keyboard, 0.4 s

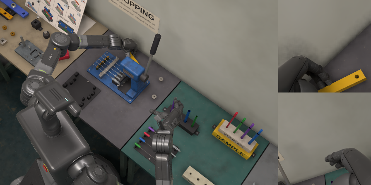R 173 1412 668, -34 55 76, 90 -5 44, 96, tips 15 -12 123, 21 106 124, 4 106 125, -13 107 122, -28 104 102. L 35 1780 1167, 4 100 -3, -77 1 -64, 12, tips 14 -32 125, 25 -58 126, 6 -60 125, -10 -41 60, -21 -40 54. Base. Camera 1799, 4 89 46, 100 -5 0

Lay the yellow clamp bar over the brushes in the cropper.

L> a3 r5 w1 x12 ring -1 -2 -4 little -1 -1 -3
